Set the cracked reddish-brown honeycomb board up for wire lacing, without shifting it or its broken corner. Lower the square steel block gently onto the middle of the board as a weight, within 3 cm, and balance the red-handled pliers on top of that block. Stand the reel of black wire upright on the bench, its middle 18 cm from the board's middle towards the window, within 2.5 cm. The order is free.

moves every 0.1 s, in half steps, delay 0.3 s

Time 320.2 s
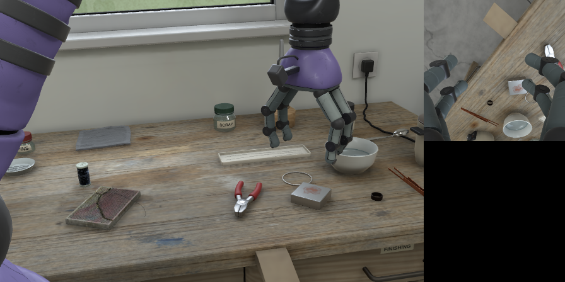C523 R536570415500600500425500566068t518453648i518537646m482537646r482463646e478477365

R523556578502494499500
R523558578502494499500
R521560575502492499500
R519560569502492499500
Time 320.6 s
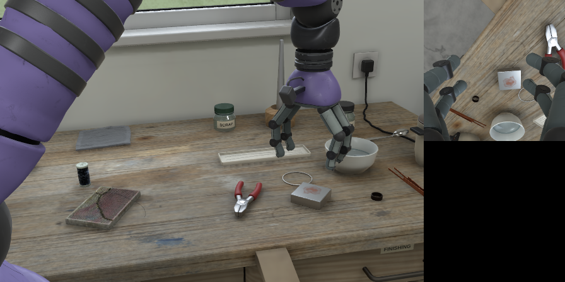C523 R541581431499600500421500562081t518451647i518548647m482548647r482452647e486486375

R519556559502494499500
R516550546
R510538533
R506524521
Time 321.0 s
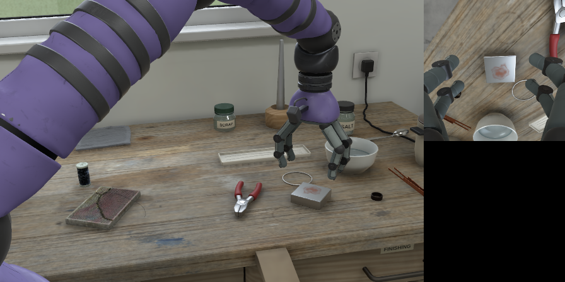C523 R545595447499600500418500557084t518450647i518550646m482550646r482450646e493502387

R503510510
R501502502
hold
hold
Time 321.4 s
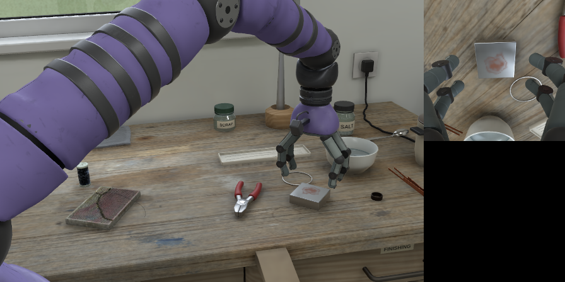C523 R547602454500600500418500557084t518450647i518550646m482550646r482450646e497513394

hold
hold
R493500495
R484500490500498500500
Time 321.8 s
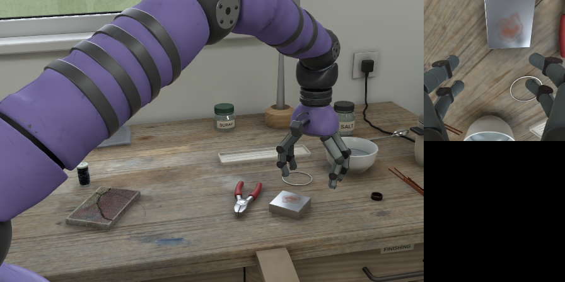C523 R548602454500600500418500557084t518450647i518550646m482550646r482450646e496513394

R471500482
R462502474
R458502472
R463500476
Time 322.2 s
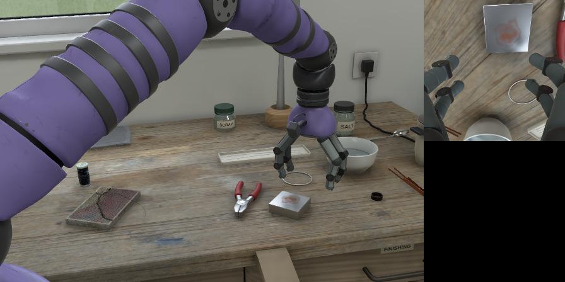C523 R544603452500600500417500556084t518450647i518550646m482550646r482450646e495509392

R474500483
R484500490
hold
hold
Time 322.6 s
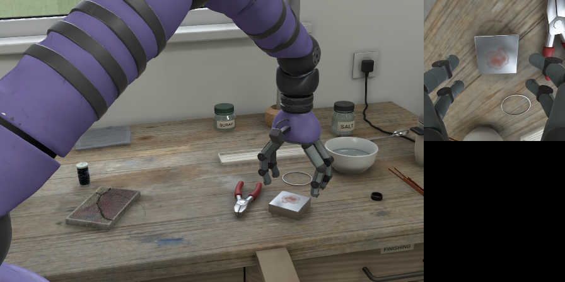C523 R536603446500600500417500556084t518450647i518550646m482550646r482450646e491501389

hold
R499512498500498500500
R499526498t500505500i500497500m500497500r500503500
R499538498t500506500i500495500m500495500r500505500
R499542498i500495500m500495500r500505500
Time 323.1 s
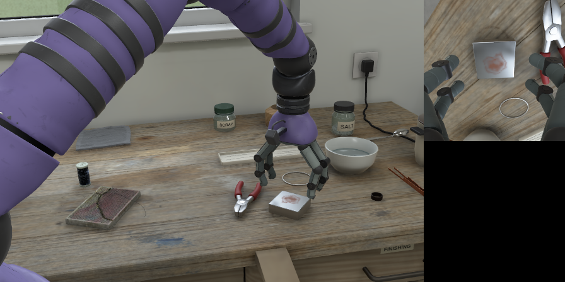C523 R535603446500600500417500556084t518450647i518550646m482550646r482450646e491501389

R500534500t500508500i500487500m500487500r500513500
R500520500t500498500i500498500m500498500r500502500
R500508500t500501500i500493500m500493500r500507500
Rt500498500i500504500m500504500r500496500
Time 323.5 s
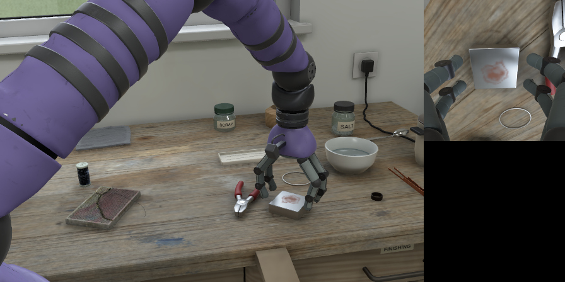C523 R535611446500600500417500556075t518455647i518546646m482546646r482454646e492504390

hold
Rt500502500i500497500m500497500r500503500
Rt500508500i500490500m500490500r500510500
Rt500512500i500488500m500488500r500512500
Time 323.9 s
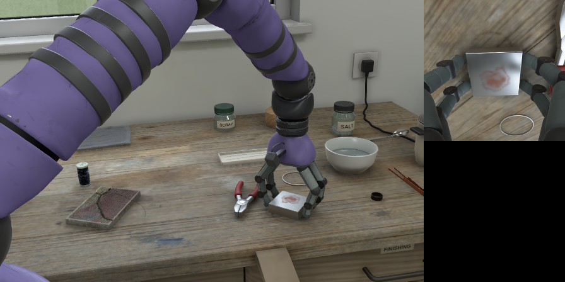C523 R535614446500600500417500556070t518456647i518542647m482542647r482458647e493505391

Rt500512500i500501500m500501500r500506500
Rt500506499i500489498m500489498r500511498
Rt500519495i500468491m500468491r500531491
Rt500532488i500449479m500449479r500547480
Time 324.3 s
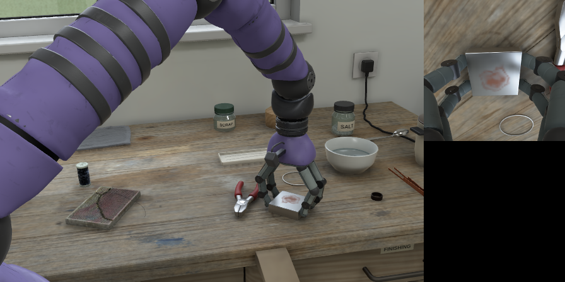C523 R535614446500600500417500556060t518463647i518539647m482539647r482462647e493505391

Rt500536487i500446476m500446476r500551477
Ri500448476m500448476r500551476
Rt500535487
Rm500448477
R500488500
R500478500
R500460500
